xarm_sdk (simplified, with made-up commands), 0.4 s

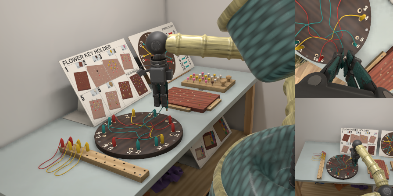R 657 -531 102, -2 0 -100, 34 -94 -1, 11. Camera -7 452 618, 55 -74 -39, -82 -57 -6
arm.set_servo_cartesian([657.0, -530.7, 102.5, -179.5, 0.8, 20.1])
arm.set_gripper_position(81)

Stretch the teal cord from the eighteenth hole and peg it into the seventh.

arm.set_servo_cartesian([656.3, -531.3, 100.7, -179.8, 0.3, 19.7])
arm.set_gripper_position(0)
